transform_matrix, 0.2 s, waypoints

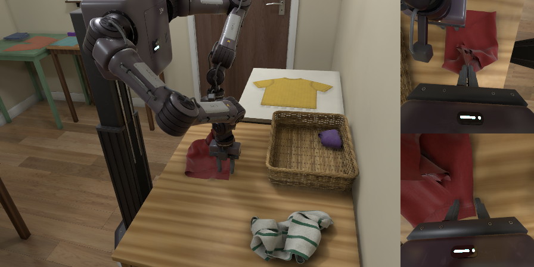R 364 -55 13, 0 0 -100, 100 0 0, 38. L 294 65 123, 0 -22 -98, -100 -1 0, 2. Base. Camera 621 -1000 820, -29 79 -54, 95 30 -8
right matrix: -0.004 1.000 0.000 0.364 1.000 0.004 0.001 -0.055 0.001 0.000 -1.000 0.013; gripper: 0.038
left matrix: 0.013 -1.000 -0.001 0.294 -0.976 -0.012 -0.218 0.065 0.218 0.003 -0.976 0.123; gripper: 0.002
base: 0.000 0.000 0.000

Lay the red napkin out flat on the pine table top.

right matrix: -0.003 1.000 0.000 0.364 1.000 0.003 0.000 -0.055 0.000 0.000 -1.000 0.010; gripper: 0.000
left gripper: 0.000
